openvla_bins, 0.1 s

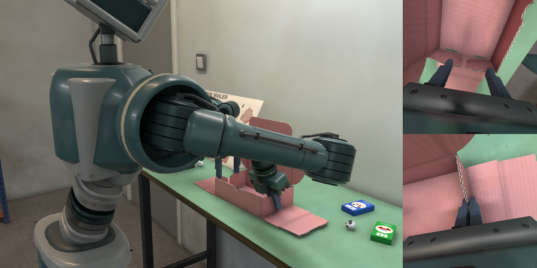R 222 210 1084, 32 84 44, 59 19 -78, 3. L 90 128 1235, 1 97 24, -79 15 -59, 68. Base. Camera 504, -1 -97 -25

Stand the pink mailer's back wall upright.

128 128 128 128 128 128 1 128 128 128 128 128 128 157 128 128 128
